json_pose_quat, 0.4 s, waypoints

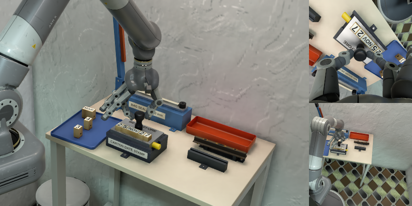R 605 105 130, 0 0 -100, -88 48 0, 31, tips 0 -29 176, 30 121 160, 0 25 177, -30 121 161. Base. Camera -291 -956 903, 59 66 -46, 76 -64 7
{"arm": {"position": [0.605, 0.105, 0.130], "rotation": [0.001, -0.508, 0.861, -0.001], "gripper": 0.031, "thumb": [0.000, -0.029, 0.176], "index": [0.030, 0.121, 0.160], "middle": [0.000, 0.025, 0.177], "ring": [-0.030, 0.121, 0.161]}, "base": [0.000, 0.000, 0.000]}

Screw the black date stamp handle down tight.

{"arm": {"position": [0.606, 0.106, 0.131], "rotation": [0.001, -0.163, 0.987, -0.001], "gripper": 0.016, "thumb": [0.000, -0.019, 0.173], "index": [0.030, 0.108, 0.169], "middle": [0.000, 0.012, 0.174], "ring": [-0.030, 0.108, 0.169]}}
